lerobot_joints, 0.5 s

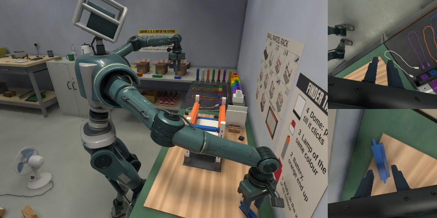R joints 55 77 -73 52 -85 72 -113, 369 -676 54, 0 0 -100, -100 7 0, 41. L joints 109 36 -101 74 -76 94 -50, 550 228 302, 1 0 -100, 100 5 1, 21. Torso joints 423. Base. Camera -61 -939 645, 35 82 -45, 91 -41 -3
{"right_j1.pos": 55.1, "right_j2.pos": 77.3, "right_j3.pos": -73.1, "right_j4.pos": 52.1, "right_j5.pos": -85.3, "right_j6.pos": 72.0, "right_j7.pos": -113.3, "right_grip.pos": 37, "left_j1.pos": 109.1, "left_j2.pos": 35.7, "left_j3.pos": -101.0, "left_j4.pos": 74.1, "left_j5.pos": -75.6, "left_j6.pos": 94.4, "left_j7.pos": -49.8, "left_grip.pos": 19, "t1.pos": 423.3, "forward.pos": 0.0, "left.pos": 0.0, "turn_left.pos": 0.0}

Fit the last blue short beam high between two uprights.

{"right_j1.pos": 52.0, "right_j2.pos": 74.3, "right_j3.pos": -73.5, "right_j4.pos": 47.8, "right_j5.pos": -83.3, "right_j6.pos": 68.5, "right_j7.pos": -115.3, "right_grip.pos": 37, "left_j1.pos": 109.1, "left_j2.pos": 35.7, "left_j3.pos": -101.0, "left_j4.pos": 74.1, "left_j5.pos": -75.6, "left_j6.pos": 94.4, "left_j7.pos": -49.8, "left_grip.pos": 19, "t1.pos": 423.4, "forward.pos": 0.0, "left.pos": 0.0, "turn_left.pos": 0.0}
